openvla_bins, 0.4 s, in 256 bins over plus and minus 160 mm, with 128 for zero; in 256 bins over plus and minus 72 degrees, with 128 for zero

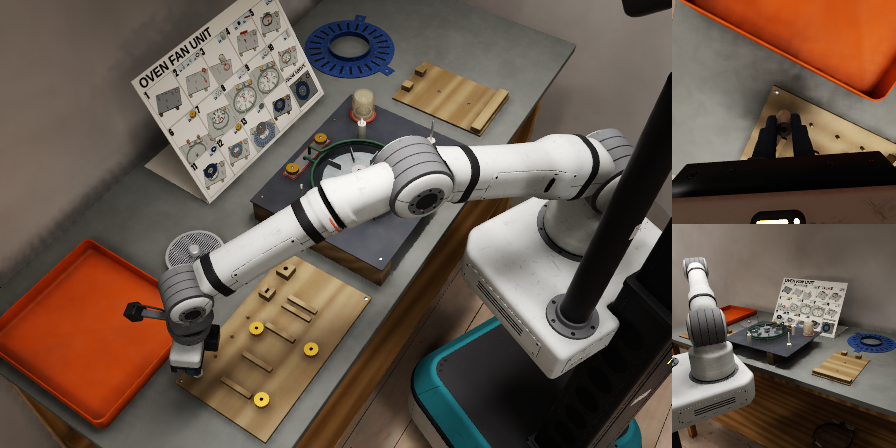R -243 238 1220, -10 61 79, 4 -79 61, 16. Base. Camera 1170, 0 -61 -79

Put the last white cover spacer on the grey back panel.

152 67 128 128 127 127 0 128 128 128
